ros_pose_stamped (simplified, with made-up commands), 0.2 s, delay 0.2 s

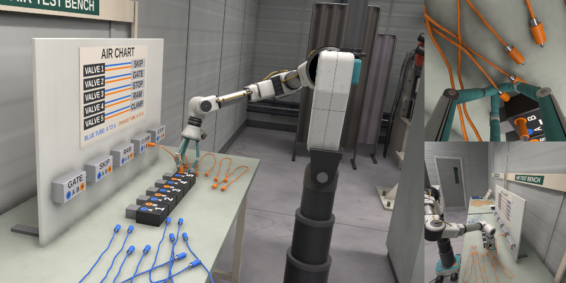R 549 -348 22, 12 28 -95, -54 82 17, 1, tips 0 -1 199, 10 7 199, -5 3 197. Base. Camera 81 1217 607, 21 -94 -26, -97 -24 7
pose: {position: {x: 0.5486, y: -0.3480, z: 0.0220}, orientation: {x: -0.274, y: 0.950, z: 0.120, w: 0.096}}
gripper: {position: 0.0006}
thumb: {thumb_x: 0.0000, thumb_y: -0.0014, thumb_z: 0.1989}
index: {index_x: 0.0104, index_y: 0.0070, index_z: 0.1992}
middle: {middle_x: -0.0053, middle_y: 0.0030, middle_z: 0.1975}
base: {forward: 0.0000, left: 0.0000, turn_left: 0.000}

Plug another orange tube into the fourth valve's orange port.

pose: {position: {x: 0.5484, y: -0.3476, z: 0.0798}, orientation: {x: -0.274, y: 0.949, z: 0.120, w: 0.096}}
gripper: {position: 0.0000}
thumb: {thumb_x: 0.0000, thumb_y: 0.0056, thumb_z: 0.1967}
index: {index_x: 0.0023, index_y: 0.0013, index_z: 0.1960}
middle: {middle_x: -0.0007, middle_y: 0.0005, middle_z: 0.1961}
base: {forward: 0.0001, left: 0.0001, turn_left: 0.000}
